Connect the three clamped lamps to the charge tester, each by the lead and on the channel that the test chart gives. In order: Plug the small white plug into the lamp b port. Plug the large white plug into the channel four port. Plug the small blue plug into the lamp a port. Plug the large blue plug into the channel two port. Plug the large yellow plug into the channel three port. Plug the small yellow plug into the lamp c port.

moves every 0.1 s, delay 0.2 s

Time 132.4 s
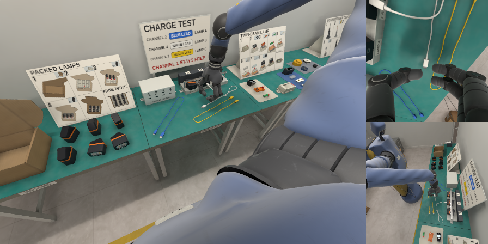C551 R534635410491599491568500426018t500479658i515520660m485519660e619489367

R501522502500501500500
R501528501500502500500
R501528501501503501500
R501524501
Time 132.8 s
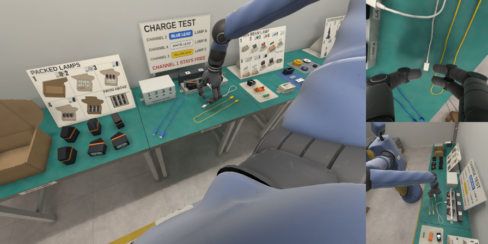C551 R534641412491599491567499426022t500477658i515521660m485521660e618491369

R501518500501502500500
R500511499
R499507498
hold
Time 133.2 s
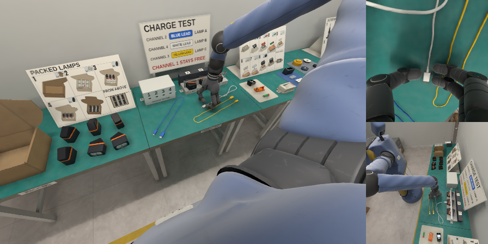C551 R535651412491599492565500424022t500477658i515521660m485521660e616497373

R500500499
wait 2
Rt500506500i500496501m500495500
hold
R499499499500500501500i500496501m500495500
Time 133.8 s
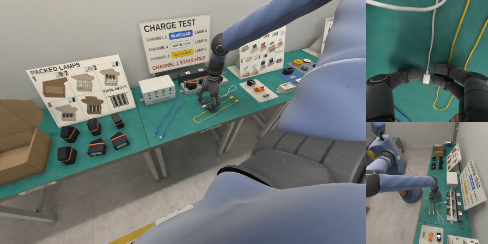C551 R535653412491599492564500423022t500477658i515521659m485521660e616498374

Rt500503500i500496501m500495500
Rt500503500i500496501m500495500
Rt500499500i500496501m500499500
Rt500498500i500496501
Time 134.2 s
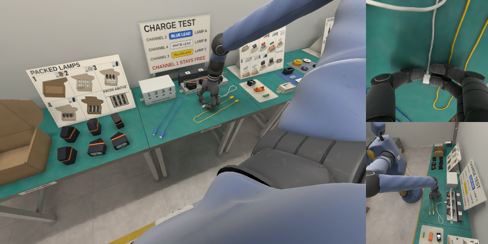C551 R535653412490599492564500423011t500483659i515516659m485516660e616498374

Ri500496501
Ri500496501
Ri500496501
Ri500496501
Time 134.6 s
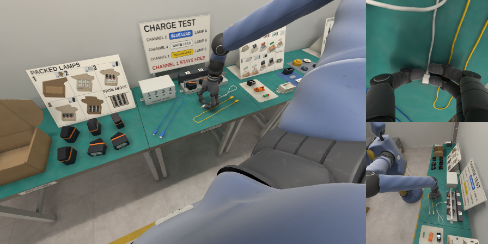C551 R535653412490599492564500423009t500482659i515511659m485515660e616498374

Ri500495501
hold
R500500499t500502499i500501500m500499499
Rt500504499i500500499m500497499
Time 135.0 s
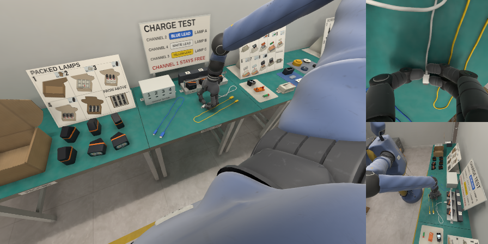C551 R535653412490599492564500423007t500481659i515507660m485515660e616498374

Rt500505498i500499499
hold
Ri500498499m500496498
R500497499t500505498i500497499
